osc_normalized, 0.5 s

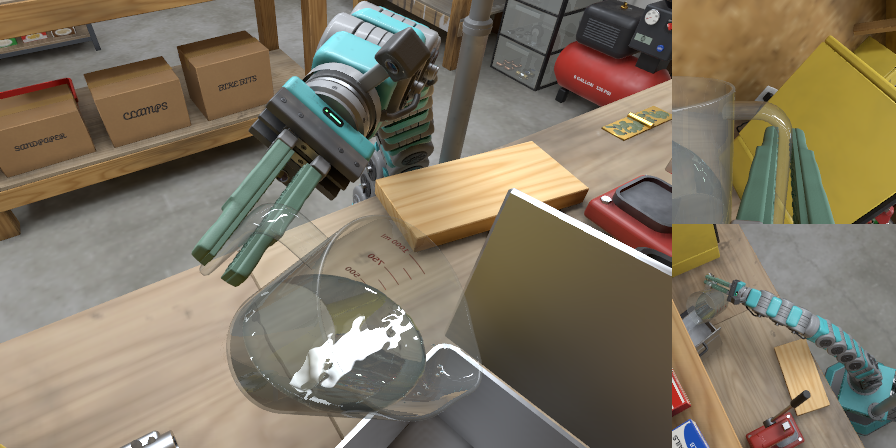R 804 17 1167, 99 -13 -4, -8 -80 60, 10. Camera 955 125 1362, -68 -20 -70, -27 96 -1

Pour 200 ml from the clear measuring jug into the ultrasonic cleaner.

[0.000, 0.000, 0.000, 0.000, 0.000, 0.000, 1.00]
